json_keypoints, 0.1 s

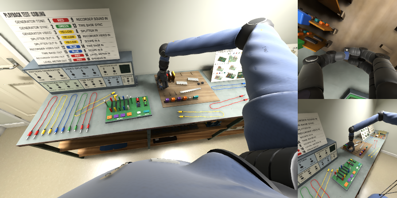R 804 -213 18, 0 0 -100, -89 -47 0, 6, tips 0 -17 159, 15 12 161, -15 12 160. Base. Head -7 52. Camera 132 -15 711, 61 -7 -79, -12 -99 0
{"arm": {"points": [803.8, -213.3, 138.3, 815.5, -207.2, 18.3, 792.2, -219.4, 18.3], "thumb": [0.0, -16.6, 159.4], "index": [15.2, 12.1, 160.6], "middle": [-15.2, 12.3, 160.2]}, "base": [0.0, 0.0, 0.000], "head": [-0.122, 0.903]}

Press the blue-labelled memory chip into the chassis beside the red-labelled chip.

{"arm": {"points": [803.4, -213.1, 142.0, 812.3, -208.5, 22.0, 794.6, -217.8, 22.0], "thumb": [0.0, -3.7, 151.3], "index": [15.2, 1.1, 154.6], "middle": [-15.2, 2.8, 155.2]}, "base": [0.1, 0.1, 0.000]}
